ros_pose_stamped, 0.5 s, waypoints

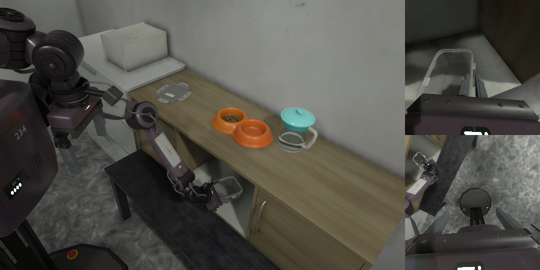R 307 21 1122, 0 0 -100, 0 -100 0, 110. L 588 425 515, 64 47 -61, 52 -85 -11, 12. Camera 621 -394 1537, -13 76 -63, 99 17 1
right_pose: {position: {x: 0.3070, y: 0.0211, z: 1.1219}, orientation: {x: 1.000, y: 0.000, z: 0.000, w: 0.001}}
right_gripper: {position: 0.1100}
left_pose: {position: {x: 0.5881, y: 0.4248, z: 0.5146}, orientation: {x: -0.870, y: -0.217, z: -0.410, w: 0.168}}
left_gripper: {position: 0.0120}

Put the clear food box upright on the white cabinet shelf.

right_pose: {position: {x: 0.3071, y: 0.0209, z: 1.1217}, orientation: {x: 1.000, y: 0.000, z: 0.000, w: 0.001}}
left_pose: {position: {x: 0.6017, y: 0.4657, z: 0.4814}, orientation: {x: -0.874, y: -0.201, z: -0.408, w: 0.169}}
left_gripper: {position: 0.0000}
